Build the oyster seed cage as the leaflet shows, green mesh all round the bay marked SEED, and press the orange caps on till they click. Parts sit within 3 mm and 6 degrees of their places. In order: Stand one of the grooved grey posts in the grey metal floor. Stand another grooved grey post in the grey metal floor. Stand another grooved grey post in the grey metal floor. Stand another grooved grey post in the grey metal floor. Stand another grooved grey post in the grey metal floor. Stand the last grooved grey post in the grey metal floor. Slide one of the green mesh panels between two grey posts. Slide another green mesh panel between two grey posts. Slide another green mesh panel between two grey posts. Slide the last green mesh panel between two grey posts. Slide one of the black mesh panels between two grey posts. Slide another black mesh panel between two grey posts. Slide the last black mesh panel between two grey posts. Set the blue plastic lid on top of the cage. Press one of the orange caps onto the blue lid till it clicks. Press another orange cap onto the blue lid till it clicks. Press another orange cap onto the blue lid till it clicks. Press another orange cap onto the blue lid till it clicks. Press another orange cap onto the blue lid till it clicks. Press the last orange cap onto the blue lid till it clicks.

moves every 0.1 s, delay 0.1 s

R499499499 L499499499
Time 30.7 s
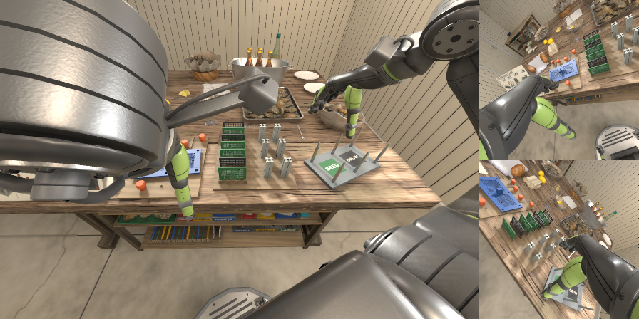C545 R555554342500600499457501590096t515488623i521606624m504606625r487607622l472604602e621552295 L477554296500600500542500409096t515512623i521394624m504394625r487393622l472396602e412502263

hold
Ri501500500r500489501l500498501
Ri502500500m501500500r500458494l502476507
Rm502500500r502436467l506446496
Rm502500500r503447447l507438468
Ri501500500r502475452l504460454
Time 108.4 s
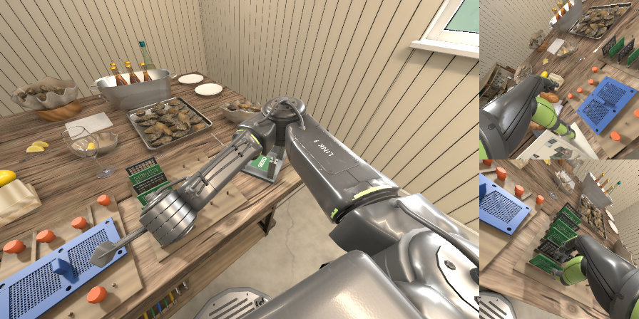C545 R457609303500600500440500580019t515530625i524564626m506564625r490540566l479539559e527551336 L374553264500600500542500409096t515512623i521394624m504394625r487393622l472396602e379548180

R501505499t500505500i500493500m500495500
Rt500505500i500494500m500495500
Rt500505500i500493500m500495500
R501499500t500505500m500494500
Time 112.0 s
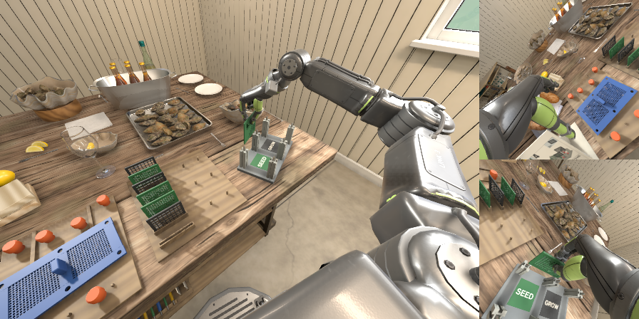C545 R512581384496600501412496548000t515540624i524553626m507554625r490543556l478542551e592549328 L374553264500600500542500409096t515512623i521394624m504394625r487393622l472396602e379548180

hold
hold
R500499499
R500499500
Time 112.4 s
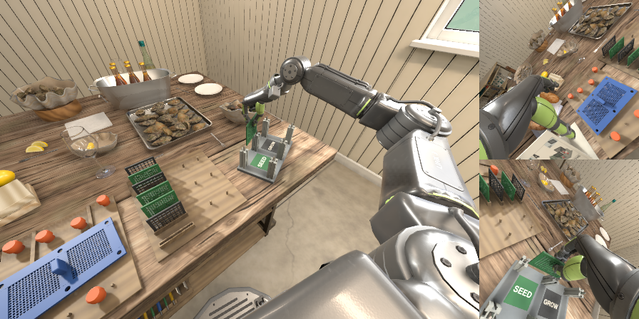C545 R513585386496600502412496547000t515540624i524553626m507554625r490543556l478542551e592551327 L374553264500600500542500409096t515512623i521394624m504394625r487393622l472396602e379548180

hold
R500501499
R500504499501502501500
R501506500501503501500
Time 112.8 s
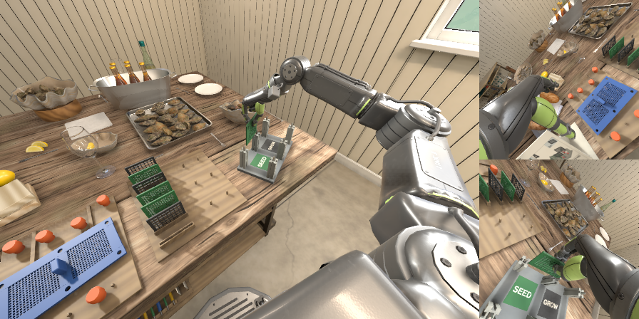C545 R513585386496600502412496547000t515540624i524553626m507554625r490543556l478542551e592551328 L374553264500600500542500409096t515512623i521394624m504394625r487393622l472396602e379548180

R501507500501502501500
R500508499501502501500
R500508499
R500505500
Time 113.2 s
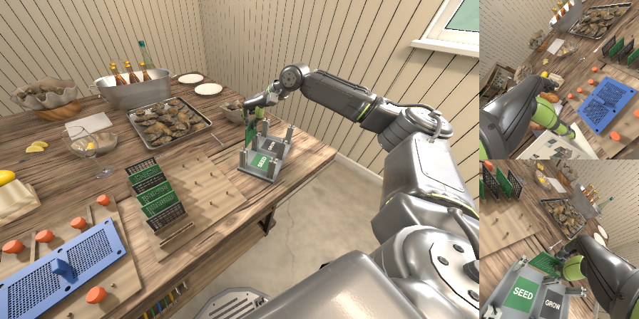C545 R513588386495600503414494550000t515540624i524553626m507554625r490543556l478542551e593552327 L374553264500600500542500409096t515512623i521394624m504394625r487393622l472396602e379548180

R501503499
Rt504520492m499490495
hold
hold
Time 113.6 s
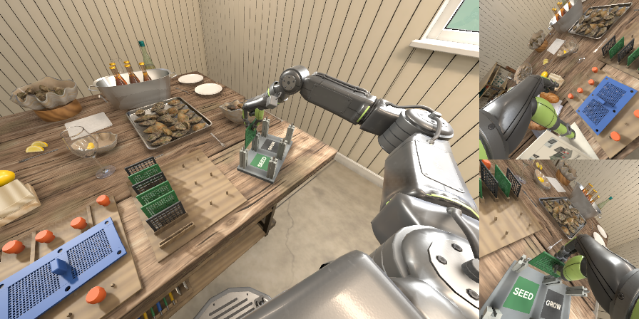C545 R513589387495600504414493550000t515540624i524553626m507554625r490543556l478542551e593553326 L374553264500600500542500409096t515512623i521394624m504394625r487393622l472396602e379548180

R500498499
R500494499
R501491500
R502490501
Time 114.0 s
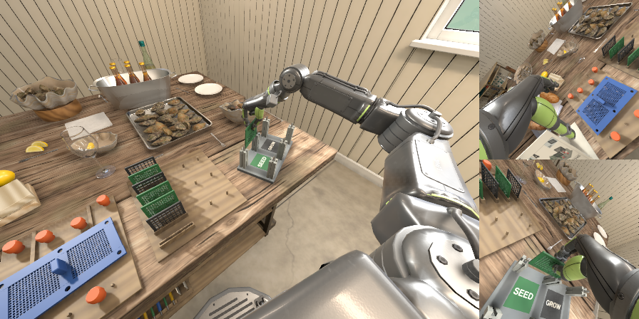C545 R513588387495600504414494550000t515540624i524553626m507554625r490543556l478542551e593552327 L374553264500600500542500409096t515512623i521394624m504394625r487393622l472396602e379548180

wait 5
R500499499
hold
R500499499
hold
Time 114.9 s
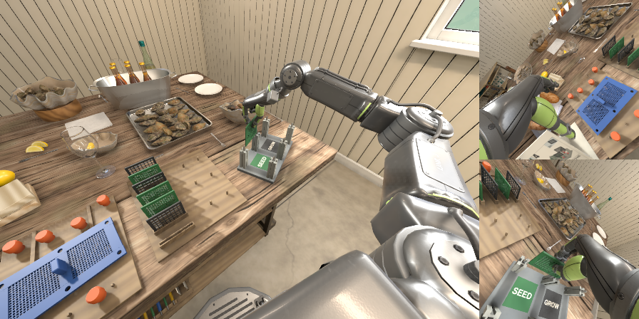C545 R513586387495600504414494550000t515540624i524553626m507554625r490543556l478542551e593552327 L374553264500600500542500409096t515512623i521394624m504394625r487393622l472396602e379548180

hold
R500502499
R500506498500499500500
R500508498
R501507499
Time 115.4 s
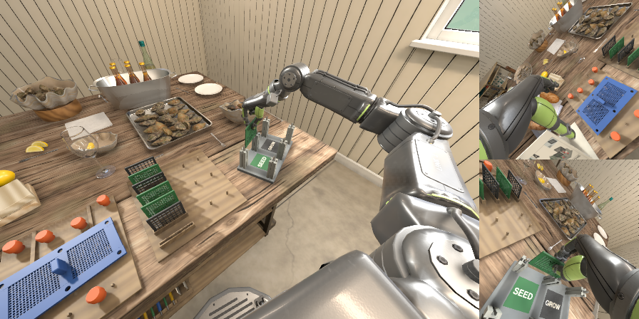C545 R513588386495600503413494549000t515540624i524553626m507554625r490543556l478542551e593552327 L374553264500600500542500409096t515512623i521394624m504394625r487393622l472396602e379548180

hold
hold
hold
R500505500
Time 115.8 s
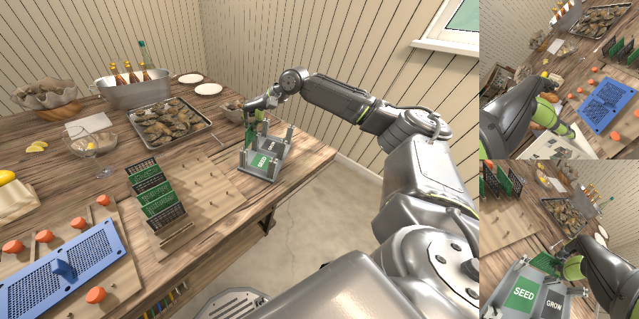C545 R513590386495600503413494549000t515540624i524553626m507554625r490543556l478542551e593553327 L374553264500600500542500409096t515512623i521394624m504394625r487393622l472396602e379548180

R500511501e501502499
R500519500e501503499
R500524499e501506499
R500527499e502508498
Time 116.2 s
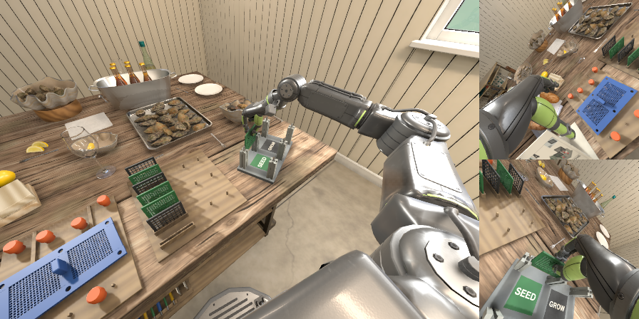C545 R513597387495600503413494549000t515540624i524553626m507554625r490543556l478542551e593554326 L374553264500600500542500409096t515512623i521394624m504394625r487393622l472396602e379548180

R501527499
R500522499
R500518499
R500513499
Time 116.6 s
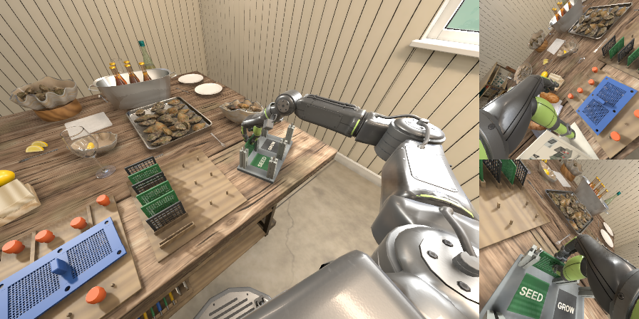C545 R513607386495600503413494550000t515540624i524553626m507554625r490543556l478542551e593557326 L374553264500600500542500409096t515512623i521394624m504394625r487393622l472396602e379548180

R500509499
R500504499
hold
Rt505520492m498490495
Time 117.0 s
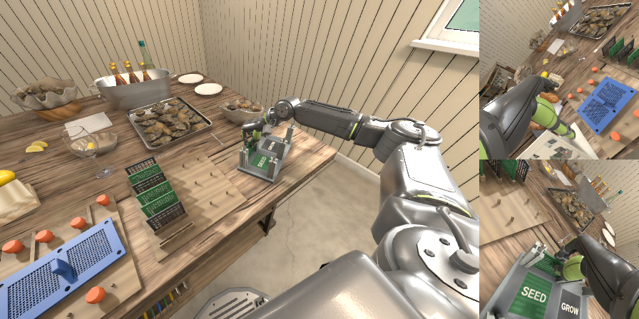C545 R513611386495600504413494550000t515540624i524553626m507553625r490543556l478542551e593559326 L374553264500600500542500409096t515512623i521394624m504394625r487393622l472396602e379548180

hold
Rt504515495i498492497m499492497
R500499499t501505499i499497499m500497499
R500498500t500499500i500501500m501501500
R500497499t500497500i500503500m501503500
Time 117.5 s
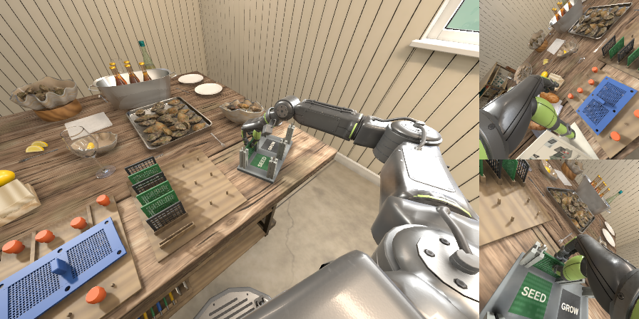C545 R512611386495600504413494550000t515538625i524553626m506554625r490543556l478542551e593559326 L374553264500600500542500409096t515512623i521394624m504394625r487393622l472396602e379548180

R501495499t500496500i500506500m501505500
R501488500t500490499i500514500m500511499r500498503l500499501
R500479500t500492500i500510500m500509500r500498506l501498505
R499469498t500495500i500506500m499505500r500499504l500499504
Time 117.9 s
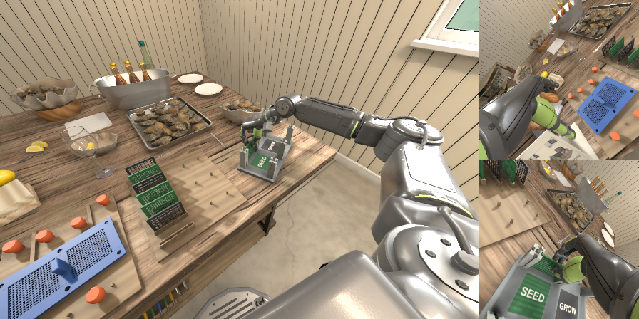C545 R512607386495600503413494550015t515532624i524562626m507561625r490542557l478541552e593558326 L374553264500600500542500409096t515512623i521394624m504394625r487393622l472396602e379548180

R497461496r500499503l500499503
R490466490500502500500i500499499r500500502l500500502
R482476482500503500500
R472486474499505500500i500499500r500500502e493490505
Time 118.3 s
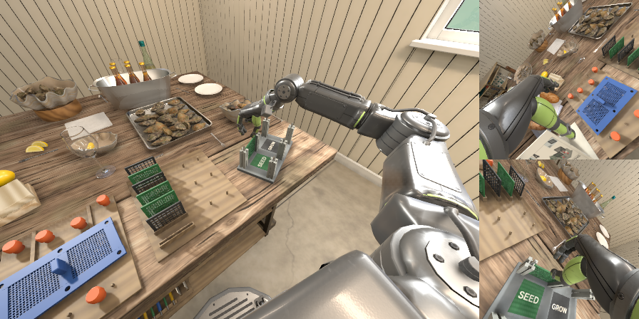C545 R509593383495600504414494551021t515529624i524565625m506564625r490541562l478540556e593554327 L374553264500600500542500409096t515512623i521394624m504394625r487393622l472396602e379548180

R465494468499506500500r500500502l500500502
R462498465500506499500r500500502
R461500464499506499500r500500502
R461499464499506500500l501500501
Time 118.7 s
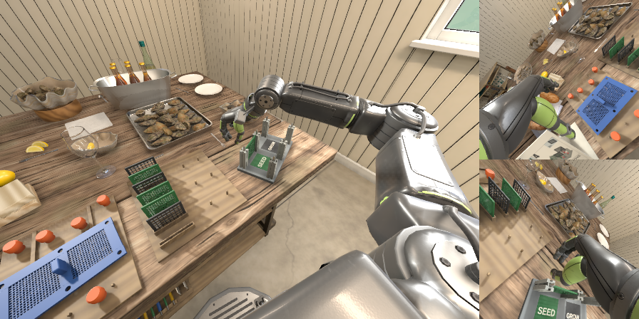C545 R494591369497600503419495558020t515529624i524564626m506564625r490541564l478540558e588551330 L374553264500600500542500409096t515512623i521394624m504394625r487393622l472396602e379548180

R462499464499506500500r500499501
R462499465499507500500e465495514
R462499464499507500500l500499501
R462499464499506500500
